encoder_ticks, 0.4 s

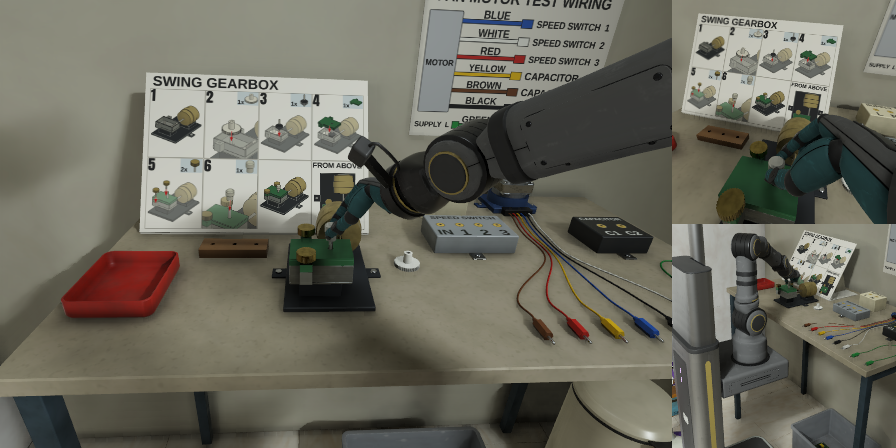R joints -8 -6 26 125 -9 6 66, 432 283 955, 13 63 -77, 99 -15 4, 4, tips 13 28 104, 13 51 105, 5 37 57. Torso joints 428. Base. Camera -33 319 1179, 90 -8 -42, -7 -100 4
1962,1981,2349,3472,1940,2121,2800,4,13,28,104,13,51,105,5,37,57,428,0,0,2048

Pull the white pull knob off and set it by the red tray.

1943,1975,2328,3468,1962,2131,2778,0,17,59,88,18,23,89,5,37,55,428,0,0,2048
